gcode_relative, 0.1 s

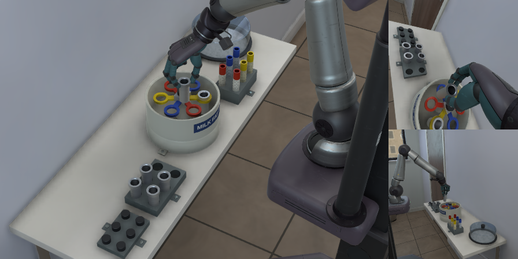R 494 24 236, 0 0 -100, 61 79 0, 27, tips 15 25 124, 24 67 125, 6 68 125, -10 43 56, -22 42 51. Base. Camera -320 1060 1365, 43 -56 -71, -80 -60 0

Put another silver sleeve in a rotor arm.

G91 G1 X9.5 Y-19.9 Z-0.5 A-0.1 B-0.1 C-0.7 S12.4
